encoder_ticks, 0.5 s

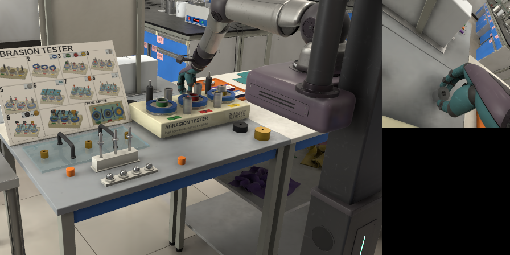R joints -2 90 -38 44 -99 -27 128, 781 -127 34, 0 0 -100, 100 -8 0, 23, tips 14 25 125, 25 64 126, 7 63 125, -10 40 61, -21 39 55. Torso joints 868. Base. Camera -577 876 584, 73 -56 -39, -59 -81 6
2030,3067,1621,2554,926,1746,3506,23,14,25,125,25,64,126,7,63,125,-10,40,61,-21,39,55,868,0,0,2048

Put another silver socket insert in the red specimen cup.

1931,2905,1585,2768,896,1761,3585,8,17,40,121,23,55,124,6,58,123,-10,41,57,-21,40,52,869,0,0,2048
